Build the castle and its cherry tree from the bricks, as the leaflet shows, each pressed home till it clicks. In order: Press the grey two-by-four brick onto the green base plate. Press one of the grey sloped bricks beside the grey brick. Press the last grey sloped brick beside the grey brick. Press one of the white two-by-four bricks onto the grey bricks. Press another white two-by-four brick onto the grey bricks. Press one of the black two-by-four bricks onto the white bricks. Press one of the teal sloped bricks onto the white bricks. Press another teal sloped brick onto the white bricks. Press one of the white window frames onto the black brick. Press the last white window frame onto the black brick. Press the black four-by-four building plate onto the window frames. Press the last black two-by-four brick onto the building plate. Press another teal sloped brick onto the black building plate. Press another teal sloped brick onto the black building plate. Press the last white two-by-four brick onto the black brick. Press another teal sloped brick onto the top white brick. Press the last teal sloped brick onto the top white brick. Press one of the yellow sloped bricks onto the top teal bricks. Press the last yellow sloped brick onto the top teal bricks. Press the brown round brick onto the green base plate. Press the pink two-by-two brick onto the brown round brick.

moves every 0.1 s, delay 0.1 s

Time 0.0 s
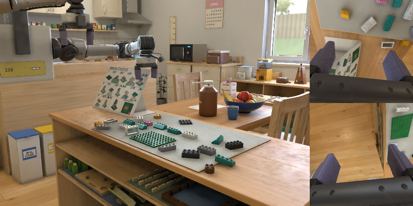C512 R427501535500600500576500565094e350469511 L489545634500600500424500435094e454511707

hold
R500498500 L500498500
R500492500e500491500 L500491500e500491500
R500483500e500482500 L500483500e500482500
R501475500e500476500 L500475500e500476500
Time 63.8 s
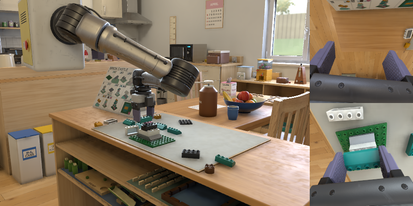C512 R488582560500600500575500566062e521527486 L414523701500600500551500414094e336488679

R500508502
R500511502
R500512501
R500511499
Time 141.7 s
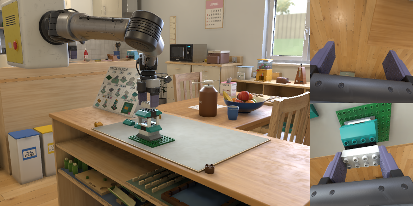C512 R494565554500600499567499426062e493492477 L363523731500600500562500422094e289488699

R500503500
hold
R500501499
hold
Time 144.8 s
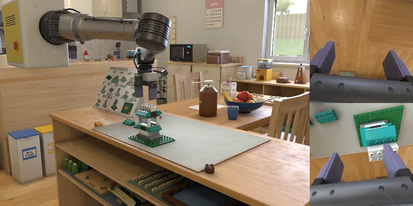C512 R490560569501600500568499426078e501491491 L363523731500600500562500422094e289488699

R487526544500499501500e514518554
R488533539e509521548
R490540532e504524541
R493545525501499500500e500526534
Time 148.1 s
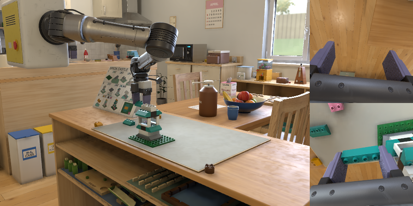C512 R485568582501600501568500427062e507496507 L363523731500600500562500422094e289488699

R509472451
R510477450500501500500
R509490453
R508502460
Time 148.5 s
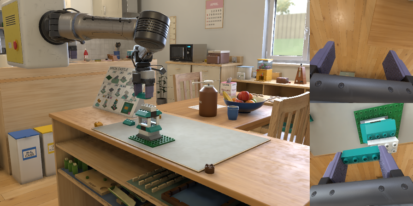C512 R489556562500600500568500426062e497490483 L363523731500600500562500422094e289488699

R505511476
R502512491
R500508499
hold
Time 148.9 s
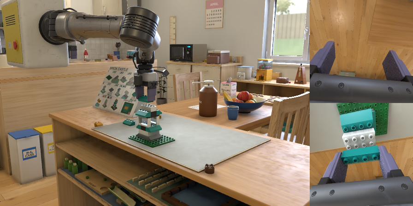C512 R491558551500600500567500426062e490489473 L363523731500600500562500422094e289488699

hold
hold
R500504501
R500508501
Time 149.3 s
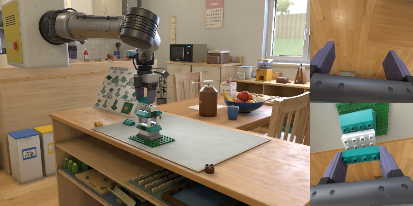C512 R491559551500600500567500426062e490489473 L363523731500600500562500422094e289488699

R500509501
R500506501
R500503500
R499501499
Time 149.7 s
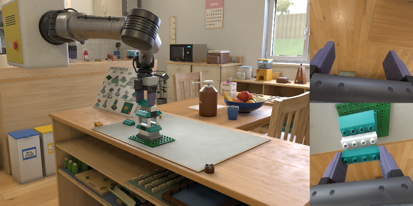C512 R491562552500600500567500426062e491490474 L363523731500600500562500422094e289488699

R500501499
R501501499
R502501500
R501501501
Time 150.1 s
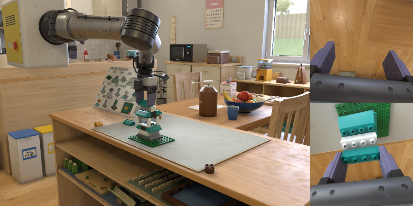C512 R491562551500600500567500426062e491490474 L363523731500600500562500422094e289488699

R500501502
R499501501
R498503500500501501500
R498506499
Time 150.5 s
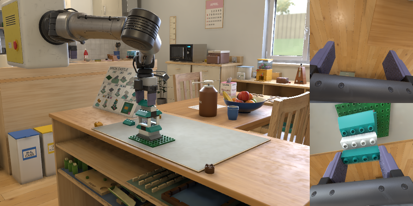C512 R491562552501600500567500426062e491490474 L363523731500600500562500422094e289488699

R498508499499500501500
R497510499
hold
hold
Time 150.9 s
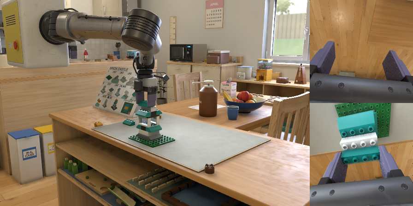C512 R491563552500600500567500426062e491490474 L363523731500600500562500422094e289488699

hold
R499504499
R500501500500500500511
R500500500
hold
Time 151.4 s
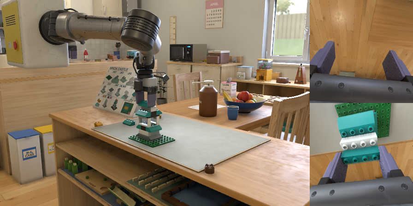C512 R491563552500600501567500426062e491491474 L363523731500600500562500422094e289488699

hold
hold
hold
R500499500
R500493500
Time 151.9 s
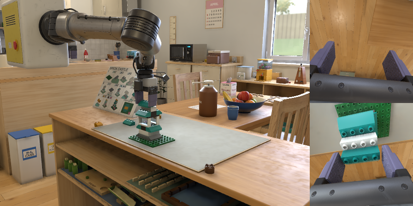C512 R491563552500600500567500426073e491491474 L363523731500600500562500422094e289488699

R500485503500500500505
R497475512e506493507
R493472524e515491521
R488483538e525496538
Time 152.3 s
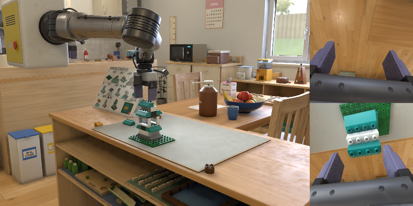C512 R490556555500600500567500426078e491489475 L363523731500600500562500422094e289488699

R484499547e530505552
R481512551500501500500e530510560
R480518550
R479522548
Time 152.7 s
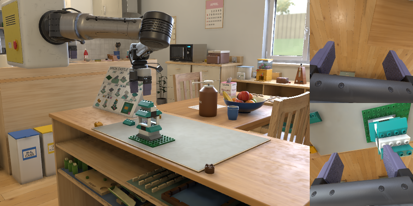C512 R483556574501600500566500425078e502490494 L363523731500600500562500422094e289488699

R478525546
R478527545
R479529543e504522556
R480532541e500522552
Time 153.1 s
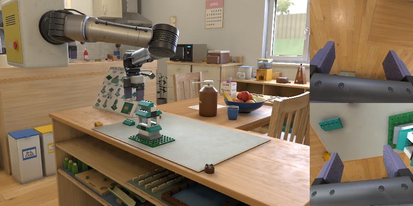C512 R475566593500600500566500425078e509498519 L363523731500600500562500422094e289488699

R482535539e495525549
R484539535e491528543
R486542529e489528536
R491539519
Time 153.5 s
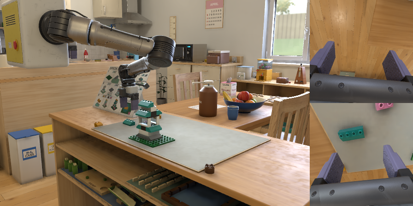C512 R467582608501600500566500425078e507508539 L363523731500600500562500422094e289488699

R496532509500500500500
R500521503
R500511500
R501504500
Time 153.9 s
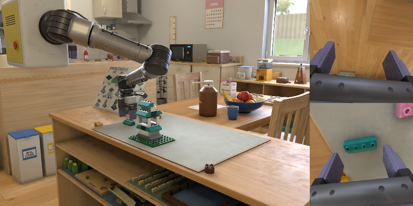C512 R466593612500600500566499425078e504516546 L363523731500600500562500422094e289488699

hold
hold
hold
R500503500
R500506500
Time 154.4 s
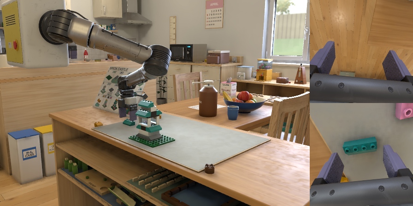C512 R466594612500600500566500425078e503517546 L363523731500600500562500422094e289488699

R499511499
R500514499500500500472
R500513500
R500508500
